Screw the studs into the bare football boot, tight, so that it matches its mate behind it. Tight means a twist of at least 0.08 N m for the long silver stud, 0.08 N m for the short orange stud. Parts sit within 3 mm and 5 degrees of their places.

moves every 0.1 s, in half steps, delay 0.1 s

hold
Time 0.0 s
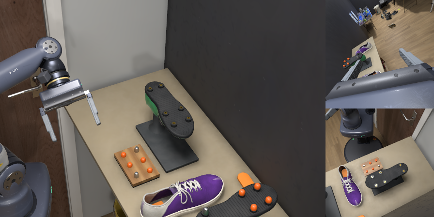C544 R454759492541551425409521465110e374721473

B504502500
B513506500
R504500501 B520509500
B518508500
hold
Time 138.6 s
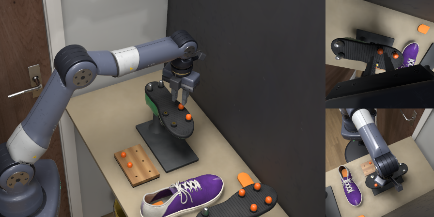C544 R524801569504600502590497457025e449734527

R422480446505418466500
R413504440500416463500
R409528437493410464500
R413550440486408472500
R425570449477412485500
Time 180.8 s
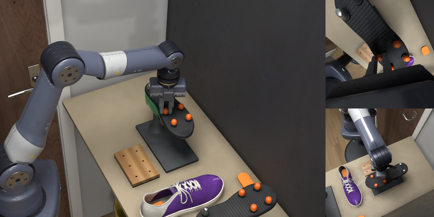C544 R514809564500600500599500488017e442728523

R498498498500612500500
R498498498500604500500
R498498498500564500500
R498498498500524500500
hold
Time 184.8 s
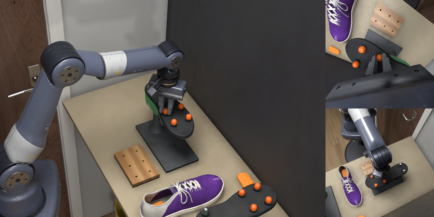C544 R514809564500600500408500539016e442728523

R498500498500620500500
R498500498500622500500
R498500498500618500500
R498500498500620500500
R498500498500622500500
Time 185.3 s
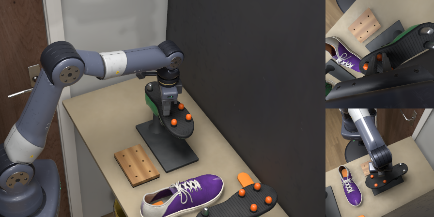C544 R514809564500600500494500600016e442728523

R498500498500622500500
R498500498500622500500
R498500498500620500500
R498500498500622500500
R498500498500618500500
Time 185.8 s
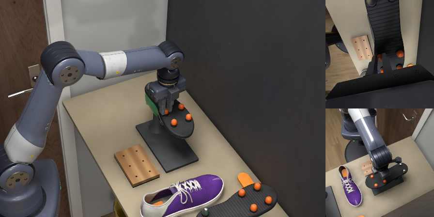C544 R514809564500600500588500548016e442728523

R498500498500622500500
R498500498500622500500
R498500498500622500500
R498500498500610500500
R498500498500570500500
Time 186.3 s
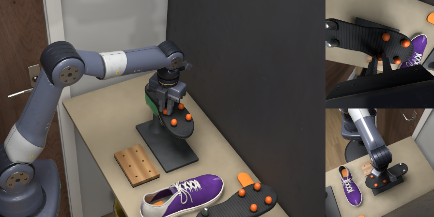C544 R514809564500600500581500442016e442728523

R498500498500526500500
hold
hold
R498500498500500500510
R498500498500492500509
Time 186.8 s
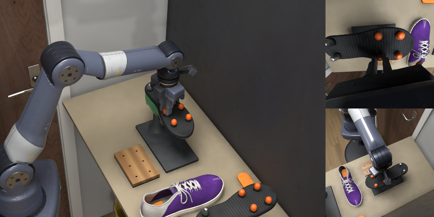C544 R514809564501600500567500426016e442728523

R498500498500452500500
R498498498500406500500
R498498498500384500500
R498498498500378500500
R498498498500380500500
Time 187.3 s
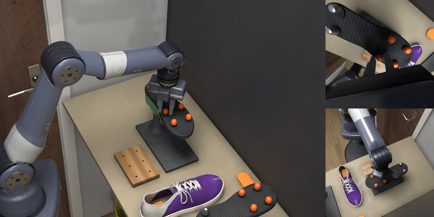C544 R514809564500600500599500486025e442728523

R498498498500382500500
R498498498500380500500
R498498498500380500500
R498498498500380500500
R498498498500380500500
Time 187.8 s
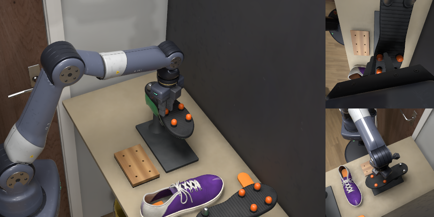C544 R514809564501600500556500583025e442728523

R498498498500380500500
R498498498500378500500
R498500498500380500500
R498500498500380500500
R498498498500382500500
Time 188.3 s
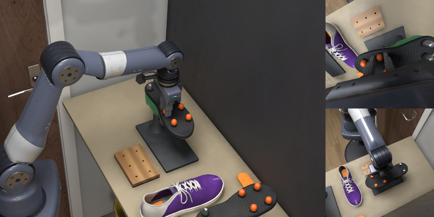C544 R514809564501600500449501586025e442728523

R498498498500382500500
R498498498500378500500
R498498500500380500500
R498498500500382500500
R498500498500382500500
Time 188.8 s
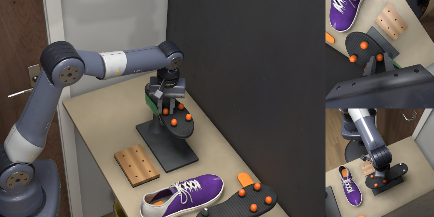C544 R514809564500600500400500492025e442728523

R498500498500380500500
R498498498500388500475
R498498498500430500500
R498498498500480500500
R498498498500544500500
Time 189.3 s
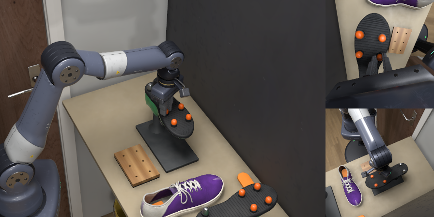C544 R514809564500600500442500419017e442728523

R498498498500594500500
R498500498500616500500
R498500498500620500500
R498500498500620500500
R498500498500620500500
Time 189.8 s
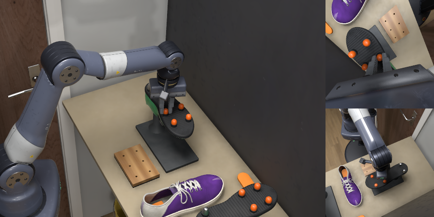C544 R514809564500600500400500496017e442728523

R498500498500620500500
R498500498500622500500
R498500498500618500500
R498500498500620500500
R498500498500622500500
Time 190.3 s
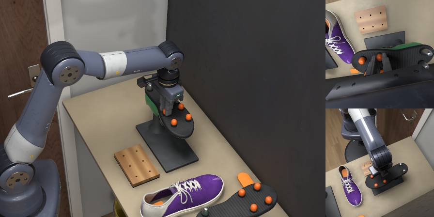C544 R514809564500600500452500588017e442728523

R498500498500622500500
R498500498500618500500
R498500498500620500500
R498500498500620500500
R498500498500620500500
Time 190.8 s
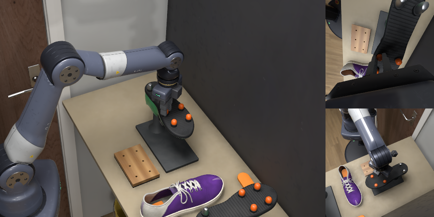C544 R514809564501600500559500581017e442728523

R498500498500622500500
R498500498500622500500
R498500498500618500500
R498500498500620500500
R498500498500622500500
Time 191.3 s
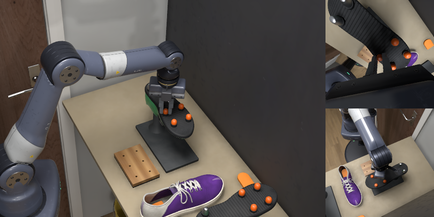C544 R514809564500600500598500482017e442728523

R498500498500612500500
R498500498500572500500
hold
R498500498500504500500
hold
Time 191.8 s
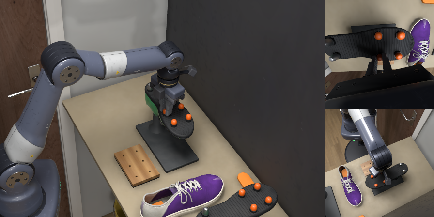C544 R514809564500600500568500426017e442728523

hold
R498500498500500500510
R498500498500494500508
R498500498500452500500
R498498498502406500500
R498498498502384500500
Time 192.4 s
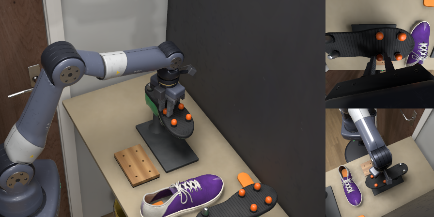C544 R514810564500600500577500436025e442729523

R498498498500382500500
R498498500500380500500
R498498500500378500500
R498498498500380500500
R498498498502382500500
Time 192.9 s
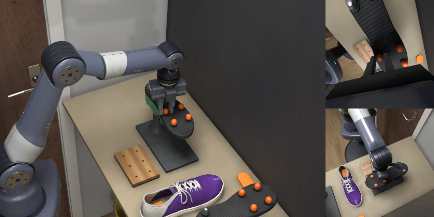C544 R514809564500600500591500541025e442729523

R498498498502380500500
R498498498500380500500
R498498498500378500500
R498498498500380500500
R498500498500380500500
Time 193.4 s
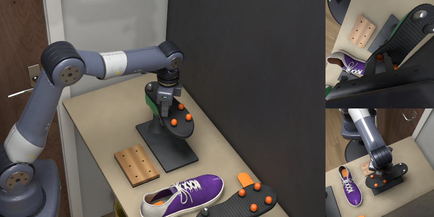C544 R514809564500600500503500600025e442728523

R498500498500380500500
R498498498500378500500
R498498498502380500500
R498498498502380500500
R498498498500380500500
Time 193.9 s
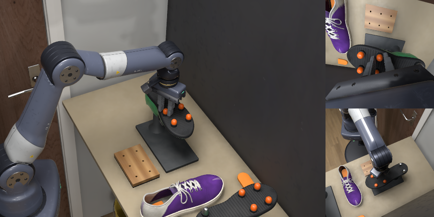C544 R514809564500600500411500546025e442728523

R498498498500380498500
R498500498500382498500
R498498498500382500500
R498498500500380500500
R498498498500380500500
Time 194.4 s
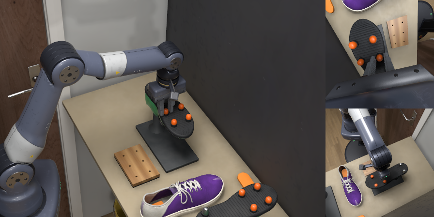C544 R514809564500600500420500440025e442728523

R498498498500386500475
R500498498500430500500
R498500498500480500500
R498500498500544500500
R498500498500594500500
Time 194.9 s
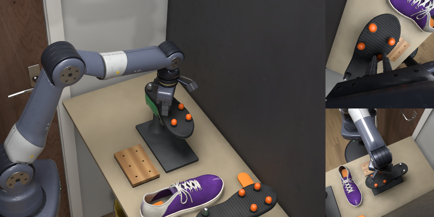C544 R514809564500600500482500402017e442728523

R498500498500618500500
R498500498500620500500
R498500498500620500500
R498500498500620500500
R498500498500622500500
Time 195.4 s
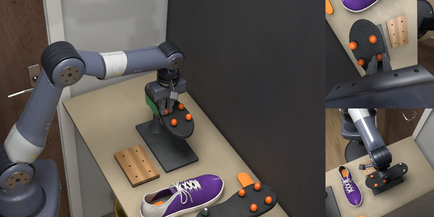C544 R514809564500600500404500473017e442728523

R498500498500622500500
R498500498500618500500
R498500498500620500500
R498500498500620500500
R498500498500620500500
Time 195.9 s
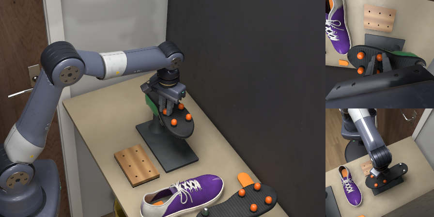C544 R514809564500600500426500567017e442728523

R498500498500620500500
R498500498500622500500
R498500498500620500500
R498500498500620500500
R498500498500620500500
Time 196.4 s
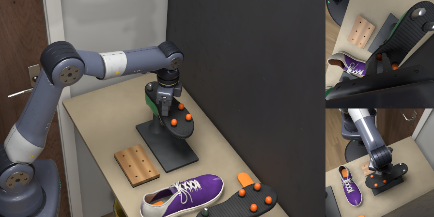C544 R514809564501600500529500596017e442728523

R498500498500622500500
R498500498500620500500
R498500498500620500500
R498500498500618500500
R498500498500620500500
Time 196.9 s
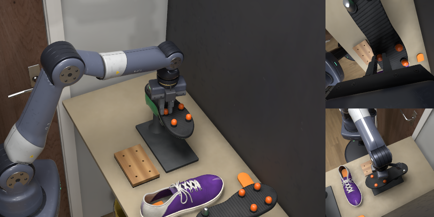C544 R514809564501600500599499515017e442728523

R498500498500620500500
R498500498500610500500
R498500498500572500500
hold
R498500498500504500500
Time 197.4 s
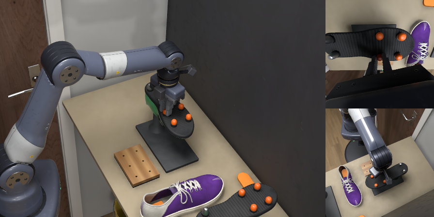C544 R514809564500600500568500426017e442728523

hold
hold
R498500498500500500510
R498500498500494500508
R498500498500452500500
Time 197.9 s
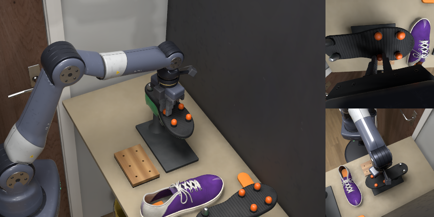C544 R514810564500600500568500426021e442728523

R498498498502406500500
R498498498502384500500
R498498498500382500500
R498498500500382500500
R498498500500378500500
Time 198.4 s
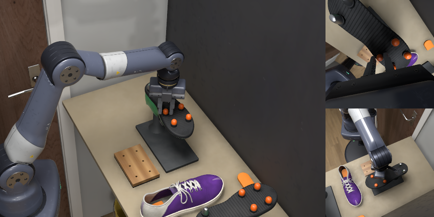C544 R514810564500600500600500508025e442729523

R498498498500380500500
R498498498502378500500
R498500498502380500500
R498500498500382500500
R498498498500382500500
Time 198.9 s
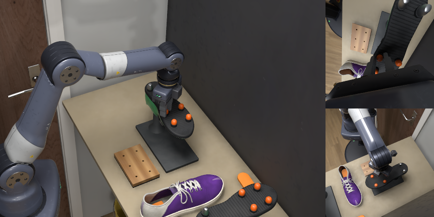C544 R514810564500600500537500593025e442729523

R498498498500378500500
R498498498500380500500
R498498498500382500500
R498498498500380500500
R498498498502378500500
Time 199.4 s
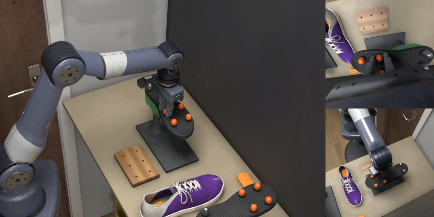C544 R514810564500600500432500573025e442729523

R498498498502380500500
R498500498500380500500
R498500498500380498500
R498498498500378498500
R498498498500382500500
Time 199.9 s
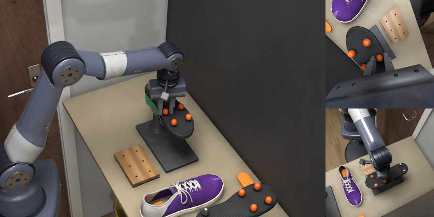C544 R514810564500600500405500470025e442728523

R498500498500382500500
R500500498500380500500
R498498498500386500475
R498498500500430500500
R498498500500480500500
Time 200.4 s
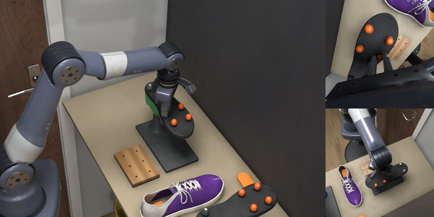C544 R514810564500600500482500402017e442729523

R498498498500544500500
R498498498500594500500
R498498498500616498500
R498498498500620498500
R498498498500620500500
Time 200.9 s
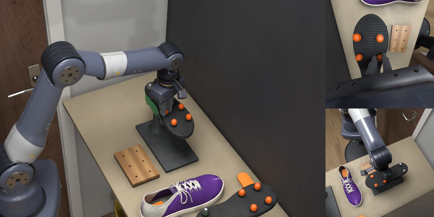C544 R514810564500600500418500443017e442728523

R498498498500620500500
R498498498500618500500
R498496498500620500500
R498496498500622500500
R498496498500620500500
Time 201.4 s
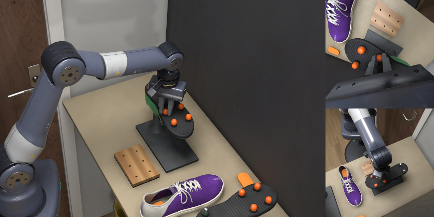C544 R514810564500600500408500539017e442729523

R498496498500620500500
R498496498500620500500
R498496498500620500500
R498496498500620500500
R498496498498620500500
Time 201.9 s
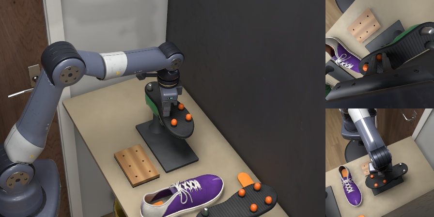C544 R514810564500600500495500600017e442729523

R498496498498622500500
R498496498500622500500
R498496498500620500500
R498496498500622500500
R498496498500620500500
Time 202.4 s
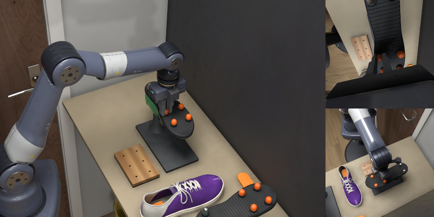C544 R514810564500600500588500548017e442729523

R498496498500622500500
R498496498500622500500
R498498498500622500500
R498498498500614500500
R498498498500570500500
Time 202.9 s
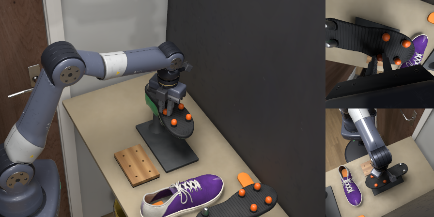C544 R514810564500600500582500442017e442728523

R498498498500526500500
R498498498500506500500
hold
hold
R498498498500500500510
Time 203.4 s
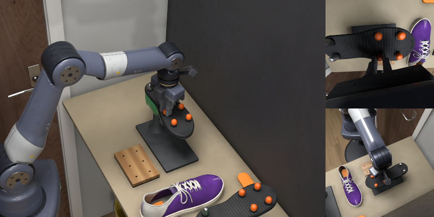C544 R514810564500600500567500426017e442729523

R498498498500500500508
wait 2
R498498498
R498490498
R498476498500500498540
R497448497506500491540
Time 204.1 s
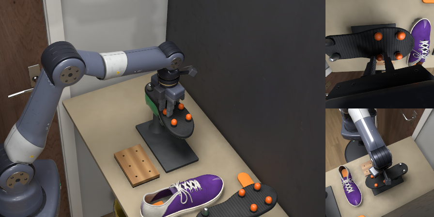C544 R514809564500600500567500426025e442728523

R491424494512500480540
R475408484520500465540
R458406475523500458535
R438420464514500472500
R425436457
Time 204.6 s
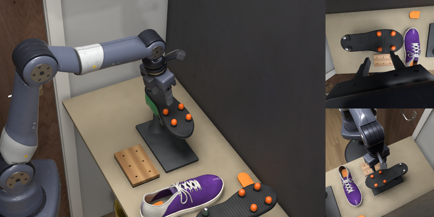C544 R510790562523597513567494426063e423719512

R431462461
R438478464
R460490475
R479496485500500502500
R493500494
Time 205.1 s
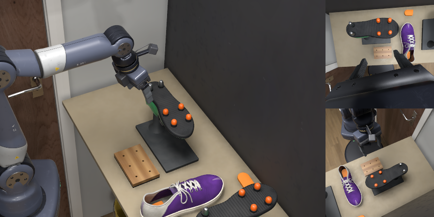C544 R493779552527595515566493426080e403716502

hold
hold
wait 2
R502500498
hold
hold
